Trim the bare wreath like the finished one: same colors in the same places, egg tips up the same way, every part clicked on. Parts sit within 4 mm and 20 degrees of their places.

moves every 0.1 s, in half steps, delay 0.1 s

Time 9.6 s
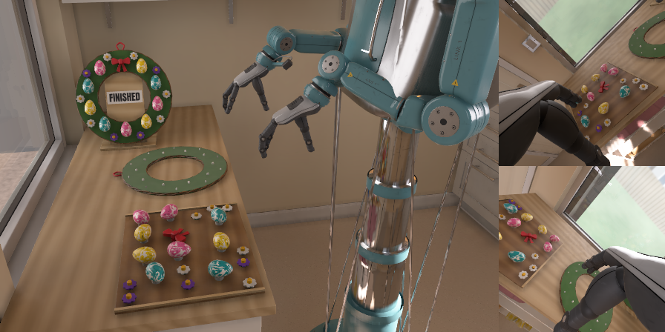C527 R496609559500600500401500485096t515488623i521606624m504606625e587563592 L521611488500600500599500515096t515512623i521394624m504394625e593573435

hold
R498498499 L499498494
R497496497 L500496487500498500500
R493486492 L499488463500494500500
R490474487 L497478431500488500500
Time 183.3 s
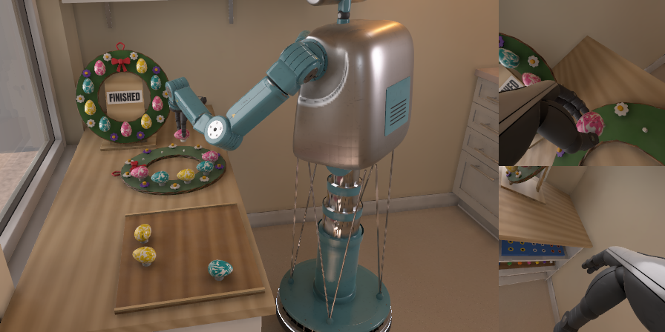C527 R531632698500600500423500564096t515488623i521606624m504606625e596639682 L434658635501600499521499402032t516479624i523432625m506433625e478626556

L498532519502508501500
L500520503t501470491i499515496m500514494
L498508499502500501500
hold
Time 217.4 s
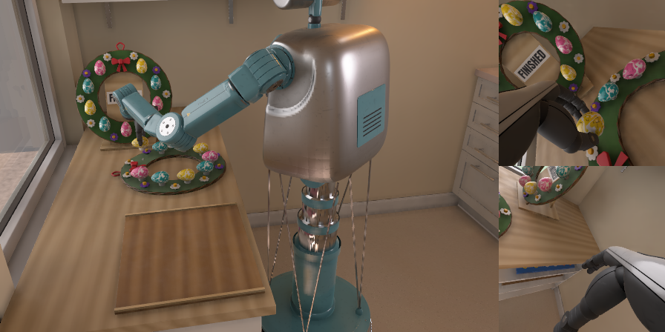C527 R505632678500600500423500564096t515488623i521606624m504606625e571639661 L398658616500600500518500402032t515479624i524432626m506433626e447618539

L493534515
L496522502
hold
hold
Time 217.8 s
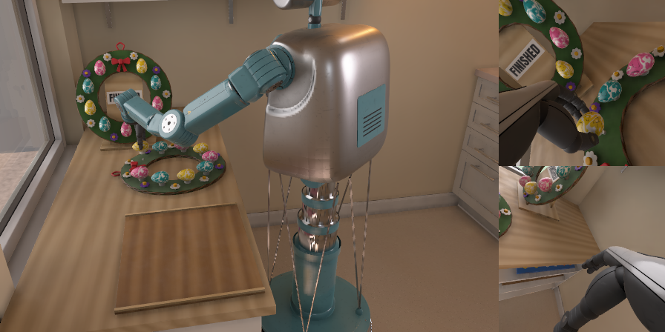C527 R505632678500600500423500564096t515488623i521606624m504606625e571639661 L397663618500600500518500402032t515479624i524432626m506433626e447619542

hold
L499512502
L499522502
L500526503
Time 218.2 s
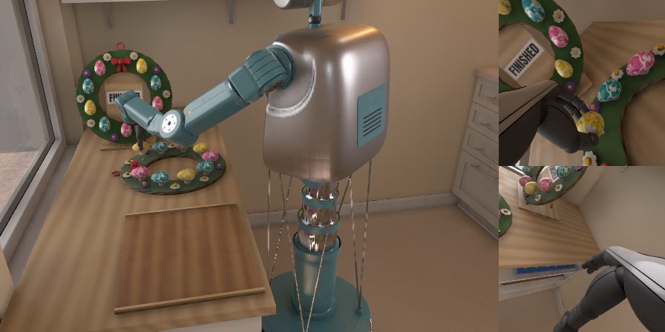C527 R506632678500600500423500564096t515488623i521606624m504606625e571639661 L397665618500600500518500402032t515479624i524432626m506433626e448619542

L499522502
L499518502
L500514500
L500514500
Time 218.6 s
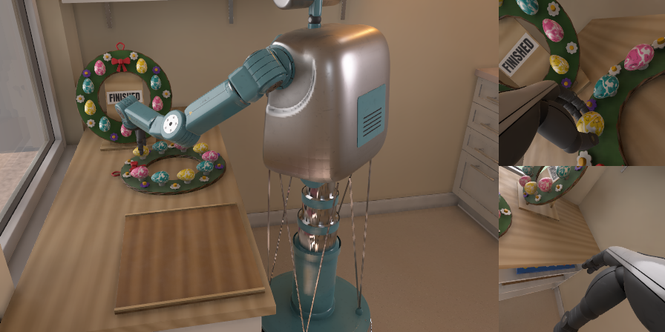C527 R506632678500600500423500564096t515488623i521606624m504606625e571639661 L397669618500600500518500402032t515479624i524432626m506433626e448620543

L500516500
L500516500
L501518498
L501520498
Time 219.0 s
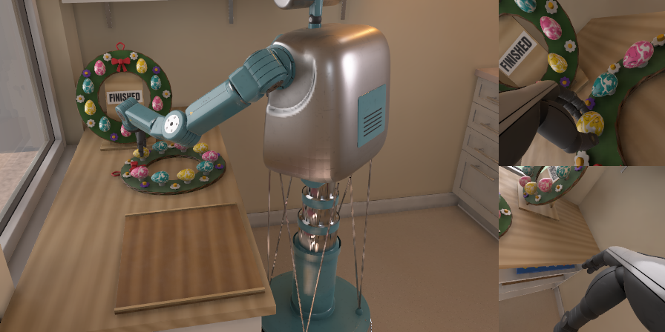C527 R506632678500600500423500564096t515488623i521606624m504606625e571639661 L397670618500600500519500402032t515480624i524432626m506433626e449620544

hold
L501510498
L501502498
L500498500
L500494500
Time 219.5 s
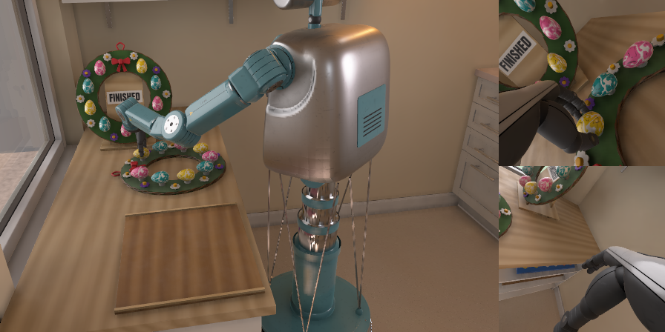C527 R505632678500600500423500564096t515488623i521606624m504606625e571639661 L397670618500600500518500402032t515480624i524432626m506433625e449620544

L500492500
hold
hold
hold
hold
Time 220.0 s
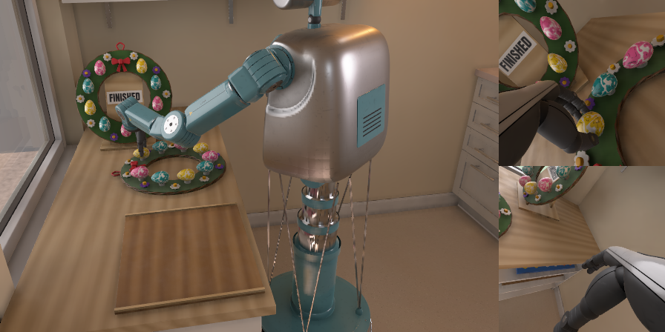C527 R505632678500600500423500564096t515488623i521606624m504606625e571639661 L397669618500600500518500402032t515480624i524432626m506433626e448620544

L500500500t501484497i499508498m500507497
L500504500t500499500i500500501m500501500
Lt500501500i500499500m500499500
L501500498t500501500i500498500m500498500
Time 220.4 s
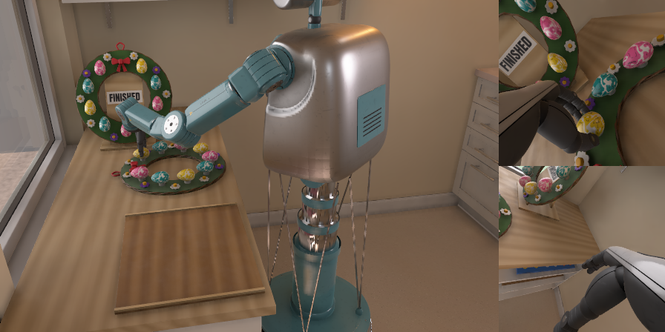C527 R506632678500600500423500564096t515488623i521606624m504606625e571639661 L397670618500600500519500402035t515482625i524431626m506432626e449620544

L501488498t500501499i500498499m500498499
L502472494500498500500t500502500i500497500m500497500
L506446474500492500500t500506500i500492500m500490500
L510428446500486500500t500510500i500487500m500486500
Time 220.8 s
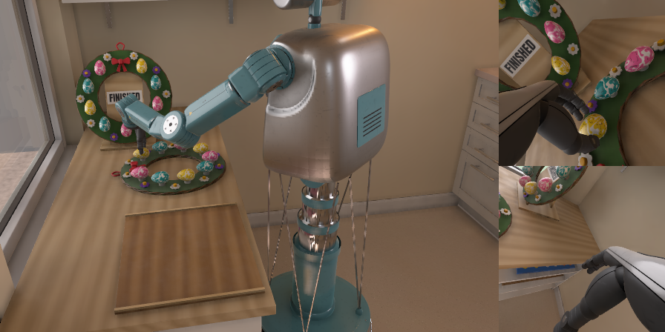C527 R506632678500600500423500564096t515488623i521606624m504606625e571639661 L397664616500600500521500402042t515484625i524426626m506427626e448620540

L516414410500476500500t500511500i500486500m500485500
L523412382501468498500t500507500
L527418365501462498500t500503500
L529432359500462497500
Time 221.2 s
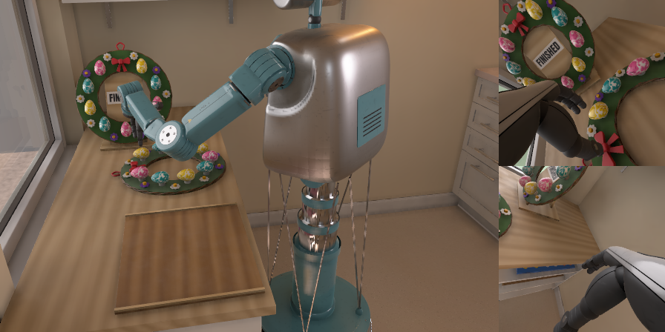C527 R505632678500600500423500564096t515488623i521606624m504606625e571639661 L402646594499600501541501409066t515494625i524413626m506413626e449620515

L529456359498460499500
L529476359498460499500e550470368
L528490361500462497500e566474381
L528496363500464497500e581490401
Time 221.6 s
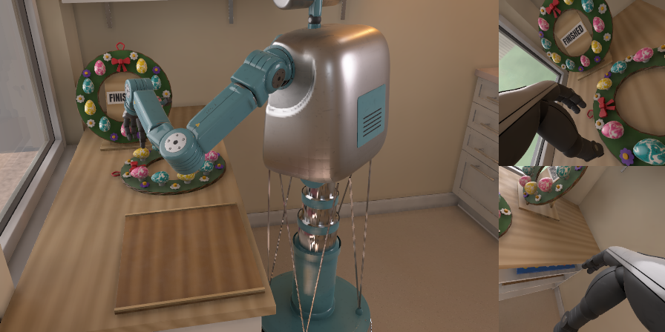C527 R506632678500600500423500564096t515488623i521606624m504606625e571639662 L408640566499600501564501423067t515494624i524413626m506413626e460614488

L526500367498464499500e593512426
L525502368498462499500
L520502390498468499500
L516504417497478497500
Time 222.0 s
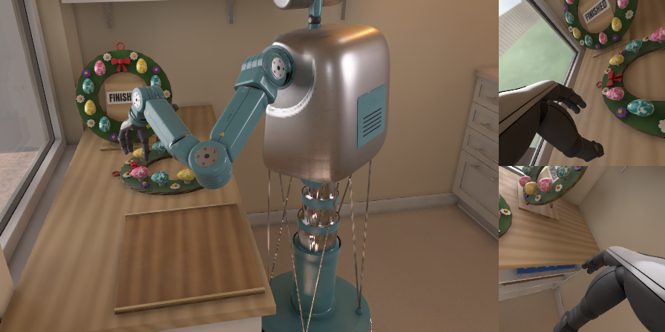C527 R506632678500600500423500564096t515488623i521606624m504606625e571639662 L414639540499600501581501441067t515494624i524413626m506413626e479618477

L507502454497488497500
L501502480498494499500
L499502494
hold
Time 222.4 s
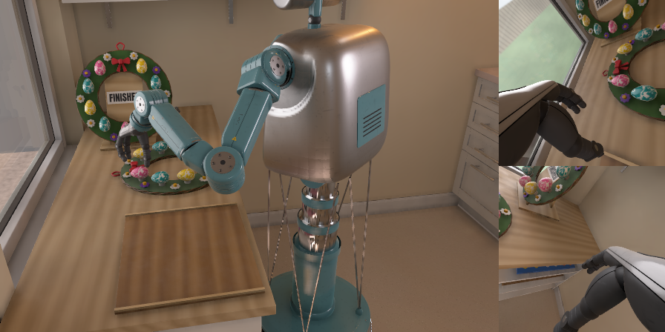C527 R505632678500600500423500564096t515488623i521606624m504606625e571639662 L415639534500600500584500446067t515494624i524413626m506413626e483620476

hold
L500500500
hold
hold
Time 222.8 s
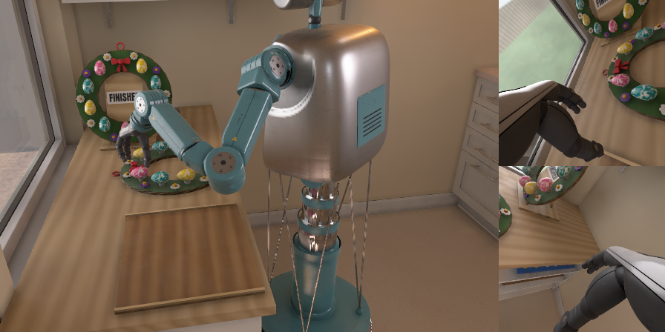C527 R506632678500600500423500564096t515488623i521606624m504606625e571639662 L415640534500600500584500446067t515494624i524413626m506413626e483620476

hold
hold
hold
hold
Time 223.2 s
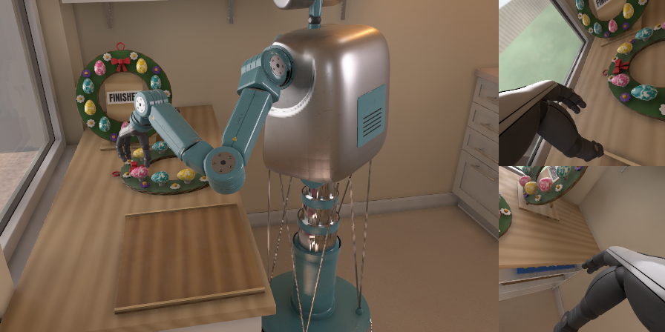C527 R506632678500600500423500564096t515488623i521606624m504606625e571639662 L415640534500600500584500446067t515494624i524413626m506413626e483620476

done
